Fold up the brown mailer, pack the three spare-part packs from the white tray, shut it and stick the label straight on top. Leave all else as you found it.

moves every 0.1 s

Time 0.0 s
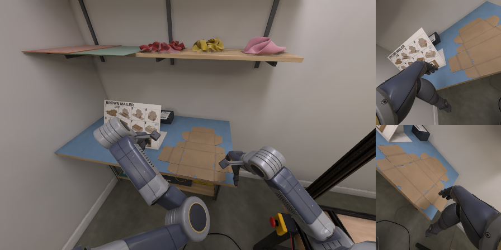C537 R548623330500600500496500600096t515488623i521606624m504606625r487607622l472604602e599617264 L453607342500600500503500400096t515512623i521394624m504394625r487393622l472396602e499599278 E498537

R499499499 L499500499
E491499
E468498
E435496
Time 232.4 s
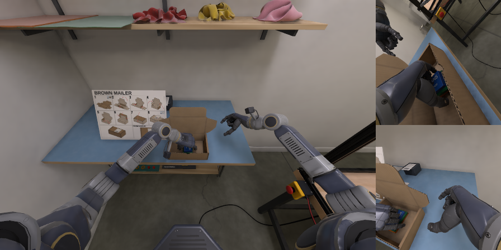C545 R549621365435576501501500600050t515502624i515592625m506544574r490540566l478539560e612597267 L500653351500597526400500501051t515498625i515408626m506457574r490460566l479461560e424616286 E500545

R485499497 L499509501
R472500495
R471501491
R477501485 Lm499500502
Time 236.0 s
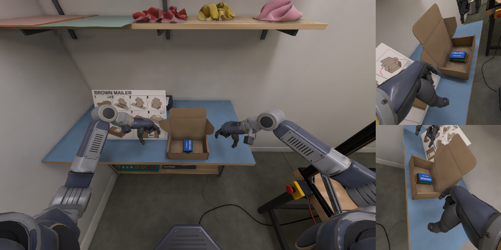C545 R546624344499600504420497560051t515502624i515592625m506544575r490540566l478539560e618584269 L454624351516598491428505430051t515498625i515408626m506456575r490460566l479461560e407614276 E500545

R488501497507485495500e496498509 L489497507494485492500
R485501498507484496500e496498510 L490497507494485492500
R483501499508484496500e494501511 L490497507494485492500
R481501499508484497500e493502511 L490497508494485492500
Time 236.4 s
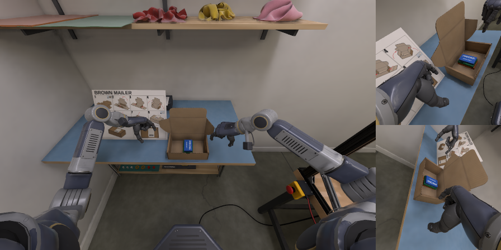C545 R540624344504599516408498539051t515502624i515592625m506544575r490540566l478539560e616583273 L449623355530594487447505415051t515498625i515408626m506456575r490460566l479461560e407615275 E500545

R479501499508484497500e493501512 L491497508494485492500
R477501499508484497500 L492498507494485492500
R469502501507485497500 L495498508495485491500
R461503503505486498500 L498498509496485491500
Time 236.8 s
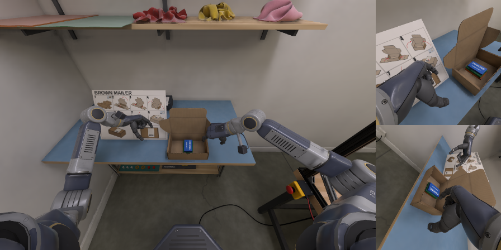C545 R529625345504596528401500515051t515502624i515592625m506544575r490540566l478539560e612584280 L447622359546588487468502405051t515498625i515408626m506456575r490460566l479461560e408616274 E500545

R454504505503490499500e475500532 L502499510496485491500
R451503506501494500500e471497534 L506500511497485490500
R450503507501496500500e467497533 L511500512499485490500
R453503506501496500500e466499529 L512500511499486491500
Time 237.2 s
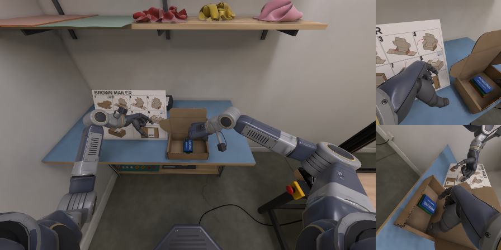C545 R508627348502595531400501503051t515502624i515592625m506544575r490540566l478539560e599583294 L450621364560580495491500400051t515498625i515408626m506456575r490460566l479461560e412619272 E500545

R471502503e480500516 L508499506499491494500
R491500500 L504500501500497498500
R501499499500500501500
L501499498
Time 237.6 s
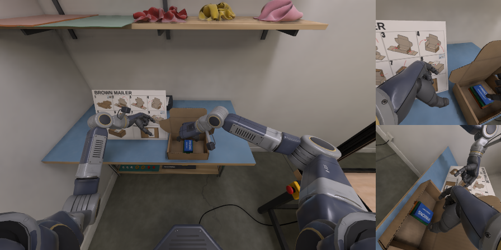C545 R500628349501595531400500501051t515502624i515592625m506544575r490540566l478539560e594583299 L452621366565576499499500400051t515498625i515408626m506456575r490460566l479461560e414620272 E500545

hold
hold
hold
L501499499
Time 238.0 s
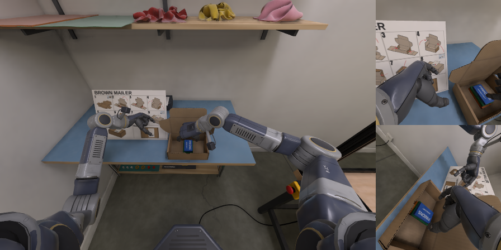C545 R501628349500595531400500501051t515502624i515592625m506544575r490540566l478539560e594583299 L452621366565576499499500400051t515498625i515408626m506456575r490460566l479461560e414620272 E500545

hold
hold
hold
R500521500
R500543500
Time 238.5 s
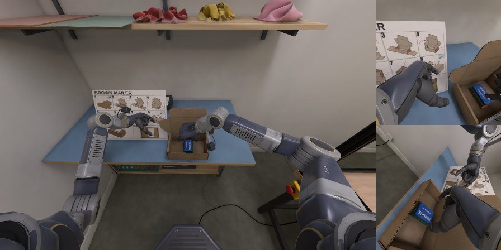C545 R501631350500595531400500501051t515502624i515592625m506544575r490540566l478539560e594585298 L452621366564576499499500400051t515498625i515408626m506456575r490460566l479461560e414620272 E500545

R500550500e494524493
R500546500e494519494
R500536500
R500524499 L503499498
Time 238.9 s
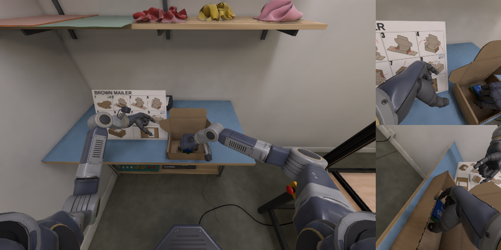C545 R500651350500595530400500501051t515502624i515592625m506544575r490540566l478539560e591594295 L452621366564576499499500400051t515498625i515408626m506456575r490460566l479461560e414620272 E500545

R501511499 L515499497
R502507498 L527500495
L528501490
Rm499500502 L522500483e506508490
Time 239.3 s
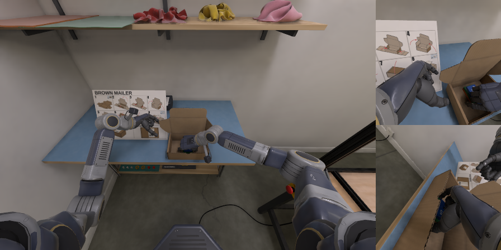C545 R500652351499595531400498501051t515502624i515592625m507543573r490540566l478539560e591596295 L461621364564576499499500400051t515498625i515408626m506456575r490460566l479461560e417622272 E500545

R502507498 L514499475e505510484
Rm499500503 L510499471
L516500472i500502500
L524500476
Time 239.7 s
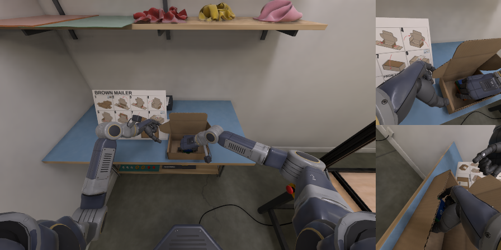C545 R500652351499595532400498502050t515502624i515592625m506543573r490540566l478539560e591596295 L467621353564576500500500400053t515498625i514404625m506456575r490460566l479461560e421627264 E500545

Rm500500504 L531500485i501506500
L531500492i502507501
L509500498
L484500502i503506501
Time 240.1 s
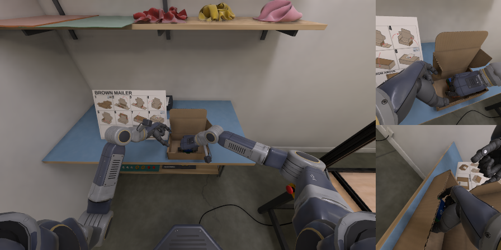C545 R500652351499595531400498502050t515502624i515592625m506543574r490540566l478539560e591596295 L476621349564577500499500400051t515498625i514409625m506456575r490460566l479461560e424629262 E500545

Rm500501503 L471500510
L473499515
L484499511i500499500
Rm499501504 Li499497500
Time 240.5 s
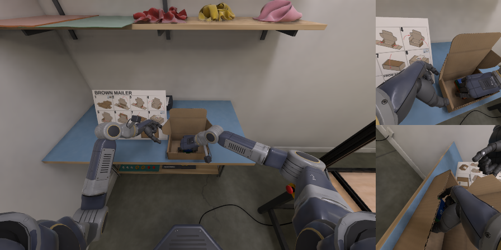C545 R500652351499595531400498501050t515502624i515592625m507543574r490540566l478539560e591596295 L466621354565576499499500400049t515498625i516412626m506456575r490460566l479461560e421627264 E500545

hold
Li499498500
R502504498 L498498500t500496500i500504500
R501486496 L492490506500500502500t500489500i500511500e488491510
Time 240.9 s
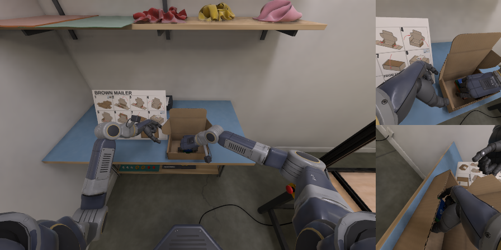C545 R500652351499595531400498502051t515502624i515592625m506544575r490540566l478539560e591596295 L465621354564576499499500400050t515497625i515410626m506456575r490460566l479461560e420627265 E500545

R501465495 L485481513500500504500t500489500i500511500
R500451495m500500499e508475508 L484474514500500505500t500489500i500511500
R503450493500501500500m501500497e509475506 L487472512500500505500t500490500i500511500
R517459493499503502500e517483495 L491471512501500506500t500491500i500505500
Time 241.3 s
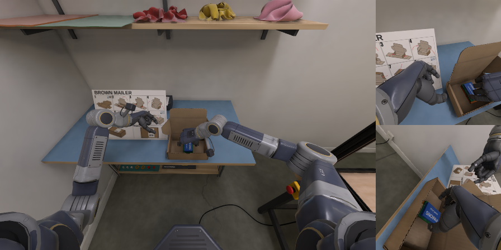C545 R501634348500595531400500502051t515502624i515592625m506544576r490540566l478539560e594587297 L459611359559581499499500400029t515484625i515424626m506456575r490460566l479461560e413619274 E500545

R532470493497505504500e526493482 L495470512501500506500t500497500i500503500
R543482493496507506500e531503470 L501468510500500506500t501492498i501513497m500500498r500500499l500500499
R549490493496509507500e531508463 L507467508500500506500t500498500i500503500m500500499r500499500
R550494493496509507500e528509460 L510468506500500507500t501492498i501508498
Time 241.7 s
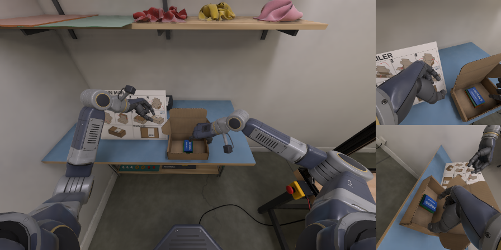C545 R518625345495596527401492512051t515502624i515592625m506544575r490540566l478539560e607586284 L458598364551586499498500400016t515476624i516434624m506456573r490460565l478461559e408607285 E500545

R549493494496509507500 L512469505500499507500t501481495i502516495m500500497r500500498l501499498
R546491495496510507500 L515471506500499506500t499501501i499497501m500500501r500500501l501500501
R542489497497511509500 L518473506501500505500t499507502r500500501
R533486501498512510500e509508471 L523479505501501505500
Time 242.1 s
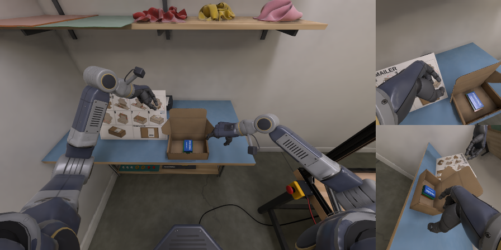C545 R538621343487596523406481528051t515502624i515592625m506544575r490540566l478539560e615592266 L464585367543590500499500400012t515472624i516434625m506457574r490460566l479461559e409595296 E500545

R523484504500512510500e505506478 L528486504500500504500
R516482507501513511500e502507483 L531492503500500503500
R511481509502513512500 L532496503500500503500
R506481513504510513500 L533498502500500503500
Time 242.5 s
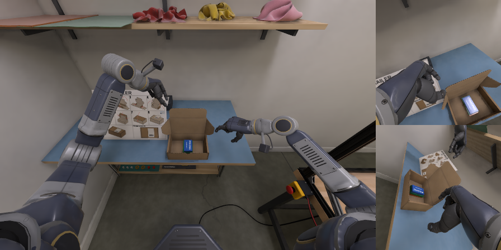C545 R545614346475593528418465545051t515502624i515592625m506544574r490540566l478539560e617595257 L477581369538593499499500400018t515477624i515430626m506456574r490459566l479461560e416588304 E500545

R501482517505507514500 L533499502501500502500
R494486522507502513500 L533503502501500502500e518492510
R487489526510497512500 L532505501e517493509
R483491528511494512500 L532507500500500501500
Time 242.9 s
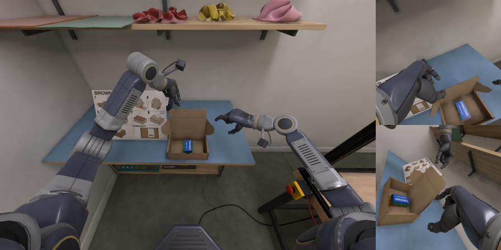C545 R543607357459583538428445542051t515502624i515592625m506544574r490540566l478539560e611603260 L492582370535594500499500400018t515477624i515430626m506456574r490459566l479461560e424584308 E500545

R483493526511493511500 L529509500
R490496515507496507500 L518505499
R496498504
hold
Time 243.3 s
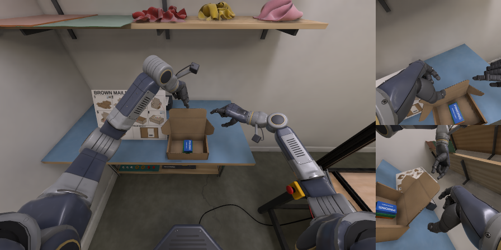C545 R538605364448573543433433532051t515502624i515592625m506544574r490540566l478539560e604608266 L500585370534594499499500400018t515477624i515430626m506456574r490459566l479461560e429584309 E500545

hold
hold
hold
L499500500
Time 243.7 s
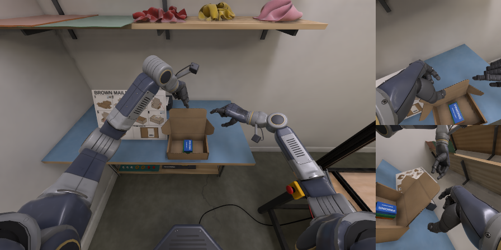C545 R538604364448573544433433532051t515502624i515592625m506544574r490540566l478539560e605608266 L500585370534594500499500400018t515477624i515430626m506456574r490459566l479461560e429584310 E500545

hold
hold
Rt500506500i500494500 L499509497502500500500
Rt500507500i500493500 L499518495505500500500
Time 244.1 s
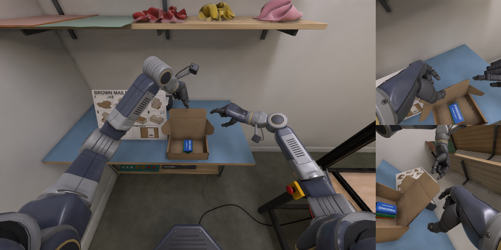C545 R538604364448573544433433532049t515503624i515591625m506544574r490540566l478539560e605608266 L500586370534594501499501400018t515477624i515430626m506456574r490459566l479461560e429586309 E500545

Ri500493500 L498521494506500500500
Rt500505500i500494500r500500499 L498519494505500500500
Rt500514500i500486500m500500497r500500497l501500498 L499511496
Rt500501500i500499500m500499500r500500499l501500500 L500503498
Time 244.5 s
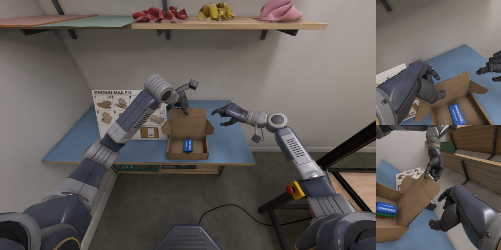C545 R538604364448573544433433532034t515513624i515580625m506544574r490540565l479539559e605608266 L500594369534594507499508400018t515477624i515430626m506456574r490459566l479461560e426594305 E500545

Rr500500501
Rt500494500l500500501
hold
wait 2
R499499498 L499498498
